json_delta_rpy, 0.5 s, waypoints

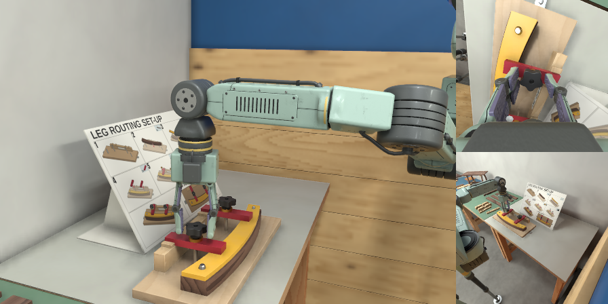R 591 430 101, 0 0 -100, 88 47 0, 49. Base. Camera 151 1019 424, 52 -82 -23, -84 -54 2

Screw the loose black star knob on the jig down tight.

{"arm": {"position": {"x": -0.8, "y": -0.8, "z": 1.2}, "rotation": {"roll": 0.0, "pitch": 0.0, "yaw": 13.8}, "grip": 0.29}, "base": {"forward": 0.4, "left": 0.0, "turn_left": 0.0}}
